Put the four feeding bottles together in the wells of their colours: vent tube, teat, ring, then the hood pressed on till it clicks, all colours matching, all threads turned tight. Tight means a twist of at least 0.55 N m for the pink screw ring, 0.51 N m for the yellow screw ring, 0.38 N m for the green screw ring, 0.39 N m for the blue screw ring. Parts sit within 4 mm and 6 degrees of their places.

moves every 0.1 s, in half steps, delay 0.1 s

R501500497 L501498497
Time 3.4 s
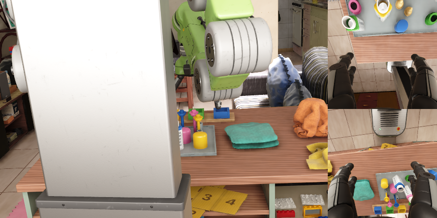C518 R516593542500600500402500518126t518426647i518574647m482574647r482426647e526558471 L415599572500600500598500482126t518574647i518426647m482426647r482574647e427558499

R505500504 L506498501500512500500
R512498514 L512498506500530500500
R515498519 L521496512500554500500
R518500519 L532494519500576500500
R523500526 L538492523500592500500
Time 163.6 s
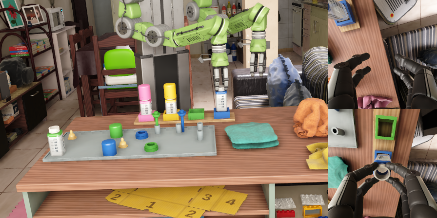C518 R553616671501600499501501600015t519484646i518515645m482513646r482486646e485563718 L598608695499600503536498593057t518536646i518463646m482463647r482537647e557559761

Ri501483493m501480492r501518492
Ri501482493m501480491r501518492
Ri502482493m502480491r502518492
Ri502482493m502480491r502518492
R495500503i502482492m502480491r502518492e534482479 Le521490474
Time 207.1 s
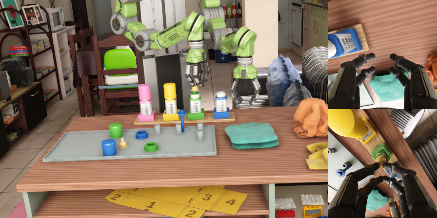C518 R529611672500600499568500573006t518487646i518509646m482507646r482496646e476567725 L575627652500600500593500463033t518524647i518476647m482476647r482524647e563574727

R498512501
R498506501
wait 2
Rt500507497i500489495m500489495r500511494 Lt500502500i500497500m500498500r500502500
Rt500502499i500496498m500496498r500504498 Lt500504500i500496500m500496500r500504500
Rt500499500i500501500m500501500r500499500
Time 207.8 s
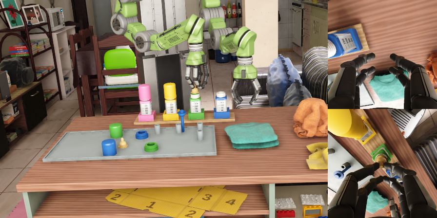C518 R529613672500600500568500573006t518487646i518509646m482507646r482496646e476569726 L575627652500600500593500463033t518525647i518475647m482475647r482525647e563574727

R501498502500498500500t500499500i500501500m500501500r500499500
R499494503t500498500i500502500m500502500r500498500
R498488501500498500500t500498500i500502500m500502500r500498500
R492472496500496500500t500494500i500506500m500507500r500493500
R481458486500494500500t500489500i500511500m500514500r500484500 L496498501
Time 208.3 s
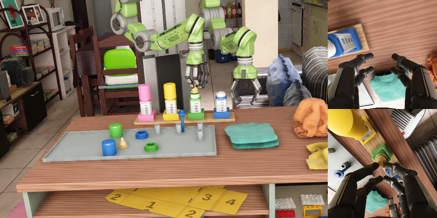C518 R529612672500600500567500574011t518485646i518512646m482509646r482493647e476568726 L575627652500600500593500463040t518528647i518472647m482472647r482528647e563574727

R450474459500486500500t500491500i500511500m500513500r500484500 L477496494
R421502431500478500500t500496500m500510500 L454492486
R407524418500474500500 L422488476
R404536418498472501500 L398486466
R405540419498472501500 L386484462
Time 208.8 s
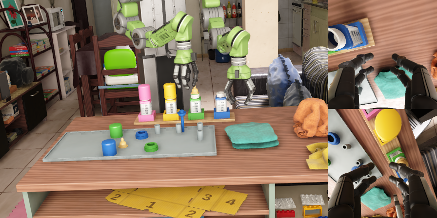C518 R514609659501600500555500584032t518475646i518524646m482524647r482477647e473565722 L566626649500600500593500463040t518528647i518472647m482472647r482528647e560572725

R407542421498472501500 L383484461
R408542420498472501500 L385484463
R408540420498472501500e486498449 L386482465
R408540420498472501500e483490444 L386484465
R408542420497472502500 L387486464
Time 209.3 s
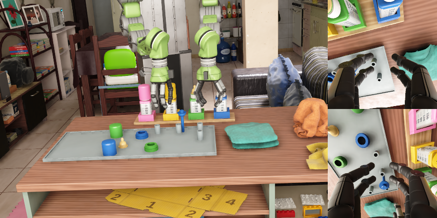C518 R488621637500600501531499595033t518475646i518524646m482524647r482476647e469566711 L534622638500600500593500463040t518528647i518472647m482472647r482528647e547564714

R408540420496472501500 L394490466
R410538419497474499500 L406494470
R415538423498474501500 L436504481
R423534431497476502500 L467508491
R445522453496482501500 L489508498
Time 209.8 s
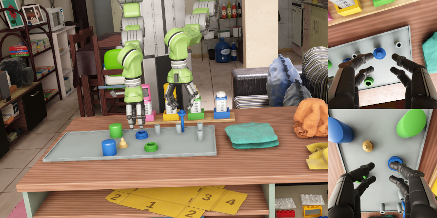C518 R463632615501600501506498600033t518475646i518524646m482524647r482476647e462563692 L508621630500600500593500463040t518528647i518472647m482472647r482528647e533552703

R469510473496490501500 L499500503
R488502489
hold
hold
R501500502
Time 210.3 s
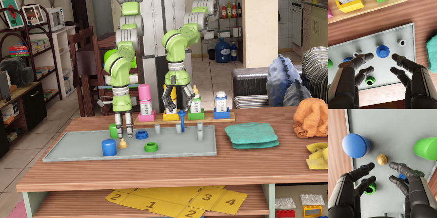C518 R454636607500600500497500600033t518475646i518524646m482524647r482476647e459560684 L506622629500600500593500463040t518528647i518472647m482472647r482528647e532551702

hold
hold
hold
hold
hold
hold
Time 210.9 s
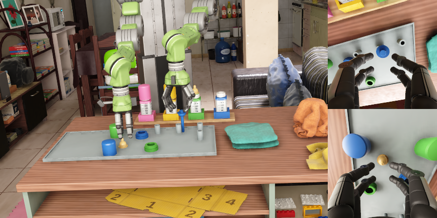C518 R454636607500600500497500600033t518475646i518524646m482524647r482476647e459561684 L506622629500600500593500463040t518528647i518472647m482472647r482528647e532551702

R503496505 L503498505
hold
L503498505
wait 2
L503506508t500497500i500504500m500504500r500496500
L504514509t500495500i500506500m500506500r500494500
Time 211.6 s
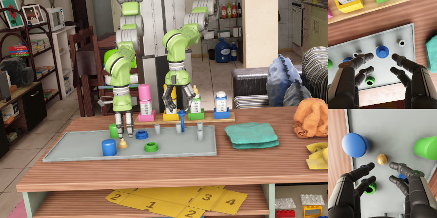C518 R455636608500600500497500600033t518475646i518524646m482524647r482476647e459561685 L507622629500600500593500463040t518528647i518472647m482472647r482528647e532551702

L503514508t500495500
L503510505t500495500i500506500m500506500r500494500
L502506503t500495500i500506500m500506500r500494500
L502504503t500495500i500506500m500506500r500494500
Lt500495500i500506500m500506500r500494500
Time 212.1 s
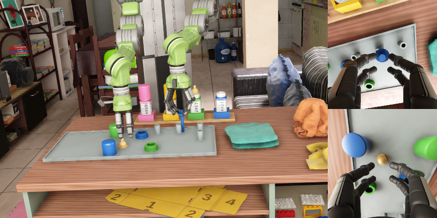C518 R455636608500600500497500600033t518475646i518524646m482524647r482476647e459561685 L507626630500600500593500463024t518520647i518480647m482480647r482520647e533553703

L501500504t500495500i500506500m500506500r500494500
Lt500495500i500503500m500506500r500494500
Lt500500499i500501499m500506500r500494500
Lm500506500r500494500
Lm500506500r500494500
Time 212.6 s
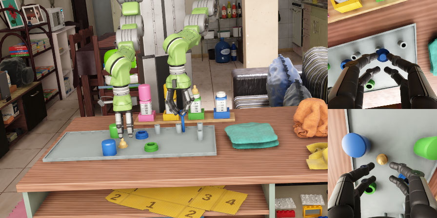C518 R455636608500600500497500600033t518475646i518524646m482524647r482476647e459561685 L507626630500600500593500463019t518517647i518482647m482489647r482511647e532553703

Lm500506499r500494499
Lt500497500i500505499m500504498r500496498
Lt500494499i500510497m500508496r500493496
Lt500490496i500515494m500512493r500488493
Lt500490496m500511494
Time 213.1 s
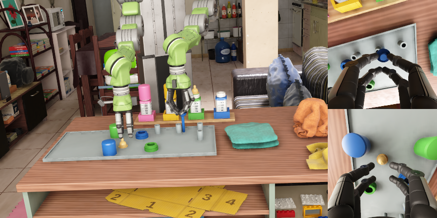C518 R455636608500600500497500600033t518475646i518524646m482524647r482476647e459561684 L507626630500600500593500463019t518518647i518483647m482494646r482506646e532553703

hold
Lr500490495
hold
L502496503
L502490503
L502470503
L503444505
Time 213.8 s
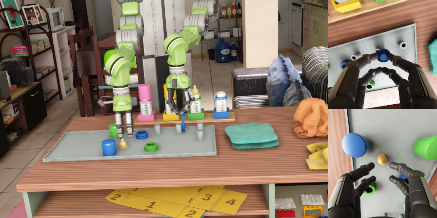C518 R455636607500600500497500600033t518475646i518524646m482524647r482476647e459561684 L507625630500600500593500463018t518518646i518484647m482494645r482506645e533553703

L510414510
L522398521
L551412545
L577440569
L593464582
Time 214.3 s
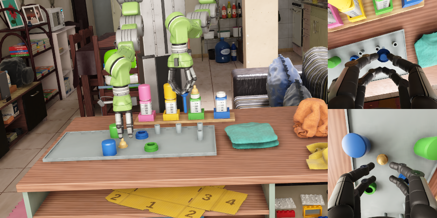C518 R455636607500600500497500600033t518475646i518524646m482524647r482476647e459561685 L512605634500600499593500463018t518518646i518484647m482494645r482506645e536551709

L597474584
L597478584
Re499500496 L595480581e543496573
L589484577
L581488571
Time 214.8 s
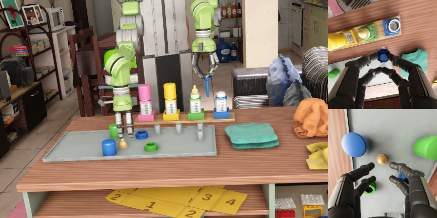C518 R455636608500600500497500600033t518475646i518524646m482524647r482476647e459561684 L538597655499600499593500463018t518518646i518484647m482494645r482506645e550556730

L558500552
L533506531
L515508514
hold
hold
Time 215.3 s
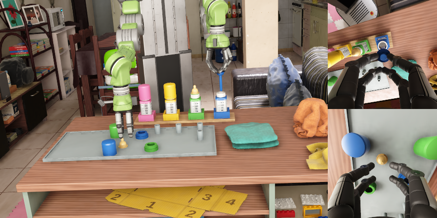C518 R455636608500600500497500600033t518475646i518524646m482524647r482476647e459561684 L551597666499600499593500463018t518518646i518484647m482494645r482506645e555557741

hold
hold
hold
hold
hold
R501498502
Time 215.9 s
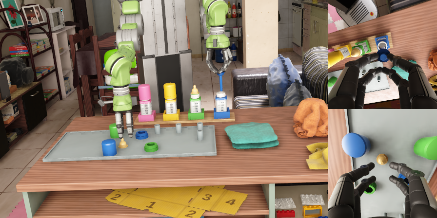C518 R455636608500600500497500600033t518475646i518524646m482524647r482476647e459561684 L551597666500600500593500463018t518518646i518484647m482494645r482506645e555557740

hold
hold
L501500502
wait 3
L499518506
L498540508
L498560508
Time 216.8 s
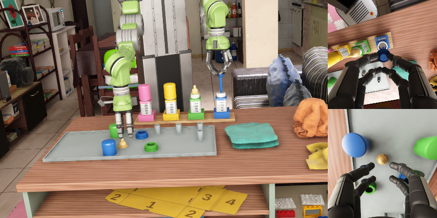C518 R455636607500600500497500600033t518475646i518524646m482524647r482476647e459561684 L550600667500600500593500463018t518518646i518484647m482494645r482506645e555558741

L499570506
L501568504
L501554502
L501536502
L502522503
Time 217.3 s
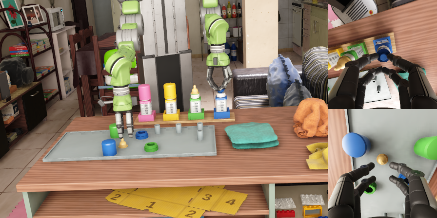C518 R455636607500600500497500600033t518475646i518524646m482524647r482476647e459561684 L550616667500600500593500463018t518518646i518484647m482494645r482506645e555568743

hold
hold
L501498502
hold
R501500502t500502500i500498500m500497500r500503500
R502508503t500504500i500495500m500495500r500505500 L499498503500498500500t500494498i500509496m500503498r500497498
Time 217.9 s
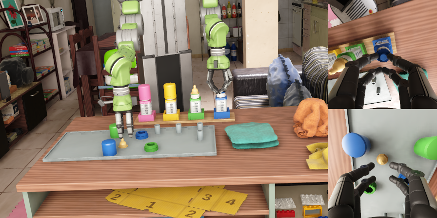C518 R455636607500600500497500600033t518476646i518524646m482524647r482476647e459561684 L550618667500600500593500463018t518518646i518484647m482494645r482506645e555569743

R503516505t500504500r500505500 Lt500501499i500499498m500491500r500509500
R503520505t500504500i500495500m500495500r500505500 Lt500506500i500493500m500482501r500518501
R502518503t500504500i500495500m500495500r500505500 L502498503500498500500t500507500i500491500m500482501
R502512503t500504500i500495500m500495500r500505500 L501496502m500488501r500512501
R501506504t500504500i500495500m500495500r500505500 L504490502i500496500
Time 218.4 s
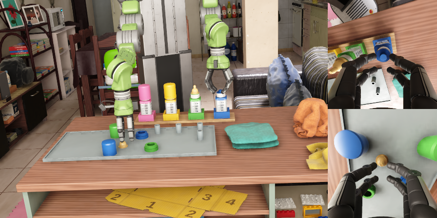C518 R455641608500600500497500600020t518482646i518517646m482517647r482483647e459562684 L550618667500600500594500465030t518524646i518477646m482479646r482521646e555569743

Rt500504500i500495500m500495500r500505500 L517478510i500499500
R499498503t500504500i500495500m500495500r500505500 L538468520
Rt500504500i500495500m500495500r500505500 L572468533
Rt500504500i500495500m500495500r500505500 L602476549
Rt500499500i500500499m500495500r500505500 L616480556
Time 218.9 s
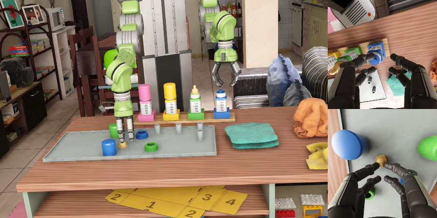C518 R455641608500600500497500600009t518487647i518512647m482510647r482490647e459562684 L562612672500600500594500465034t518525646i518475646m482476646r482524646e557567746

Rm500495500r500505500 L618480555
Rt500504499i500494498m500497499r500503499 L618482552502502499500
Rt500509497i500488496m500492495r500508495 L617482553
Rt500512496i500483494m500487493r500513493 L611482552
R501494502t500511495i500483493m500487493r500513493 L601484547
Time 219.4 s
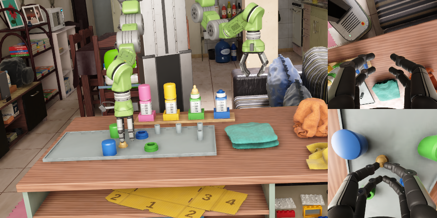C518 R455641608500600500497500600007t518488647i518510647m482506646r482494646e459562684 L593607686499600500593501464034t518525646i518475646m482476646r482524646e563566753

R506476505 L574488534
R518458512500502500500 L545492520
R547448529500508500500 L520496511
R573446546500514500500 L506498505
R593454557501518502500
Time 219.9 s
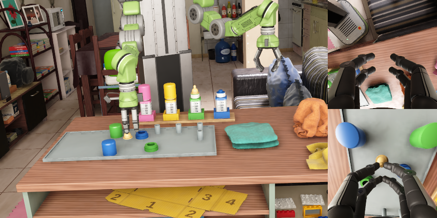C518 R462632612500600499501501600006t518488646i518510647m482506645r482495646e461562688 L607605692499600500593501464034t518525646i518475646m482476646r482524646e567565753

R602466563503520501500
R605472564502520499500
R604474562502520499500
R604474562502520499500 L498498501
R604474562502520499500
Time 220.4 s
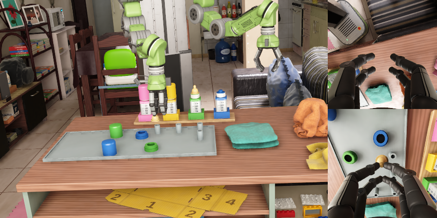C518 R490623628499600499520501598006t518488646i518510647m482506645r482495646e470566702 L608605692500600500593500464034t518525646i518475646m482476646r482524646e567565753

R604474562502520499500
R604474562502520499500
R604474562502520499500
R604474562502520499500
R602474563502520499500
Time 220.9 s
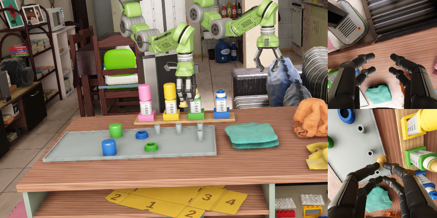C518 R518616644499600499538501593006t518488646i518510647m482506645r482495646e479566709 L608605692500600500593500464034t518525646i518475646m482476646r482524646e567565753

R601472562501520497500
R601472562501520497500
R601474562502520499500
R594476559502518499500
R583480550502516499500
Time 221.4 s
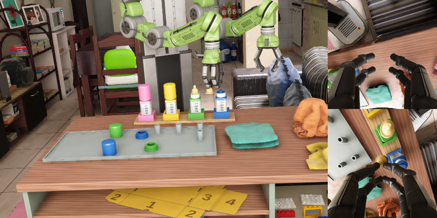C518 R546610660499600500554501584006t518488646i518510647m482506645r482495646e491564712 L608605692500600500593500464034t518525646i518475646m482476646r482524646e567565753

R559488537501512497500
R532496522501506497500
R510500510
R499498503
hold
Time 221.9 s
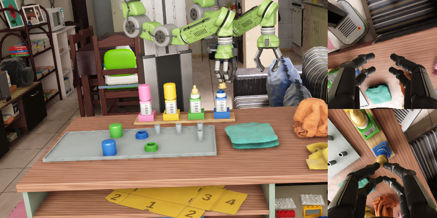C518 R558608667500600500560500580006t518488646i518510647m482506645r482495646e498563712 L608605692500600500593500464034t518525646i518475646m482476646r482524646e567565753

hold
hold
hold
hold
hold
R497500502500502500500
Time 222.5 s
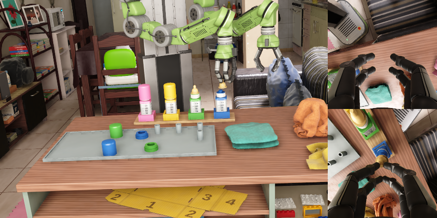C518 R558608666500600500560500580006t518488646i518510647m482506645r482495646e498563712 L608605692500600500593500464034t518525646i518475646m482476646r482524646e567565753

hold
R498498501
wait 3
R496500501 L496498501
R493500500
L496498501
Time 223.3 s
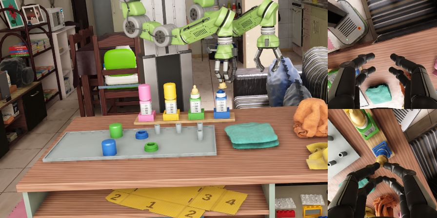C518 R558608666500600500561500579006t518488646i518510647m482506645r482495646e498563712 L608605692500600500593500464034t518525646i518475646m482476646r482524646e567565753

Rt500510496i500483492
hold
hold
R493506507
R487514514498500501500
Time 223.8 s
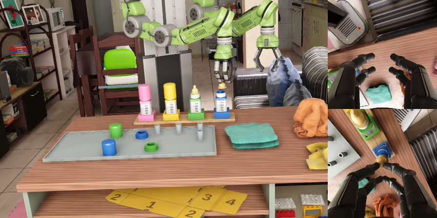C518 R558608666500600500561500579006t518488647i518510646m482506645r482495646e498563712 L607605692500600500593500464034t518525646i518475646m482476646r482524646e567565753

R489518512
R495514506
R497512502
R498510501
R498506501
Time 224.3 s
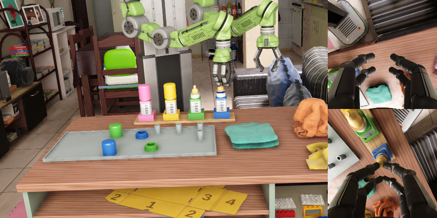C518 R556612668499600500561501579006t518488647i518510646m482506645r482495646e496566714 L607605692500600500593500464034t518525646i518475646m482476646r482524646e567565753

hold
hold
Rt500508497i500487494m500491496r500509496 L506492488
R497498502500498500500t500503499i500496498m500497499r500503499 L520486469
Rt500499500i500501500m500501500r500499500e502502499 L535480445e536472446
